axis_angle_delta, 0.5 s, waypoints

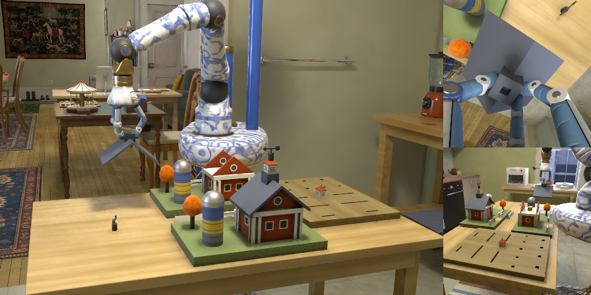R 451 -253 210, 0 0 -100, 36 -93 1, 23, tips 0 -39 146, 8 6 145, -9 5 145. Base. Camera 1902 88 488, -98 -3 -21, -3 100 2

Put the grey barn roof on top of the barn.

position: -2.4 10.9 5.0; rotation: 0.14 0.27 -0.95 0.6; gripper: 0.9; thumb: 0.0 1.5 -0.4; index: -0.5 -1.0 -0.5; middle: 0.5 -1.0 -0.5
base: 0.0 0.0 0.0
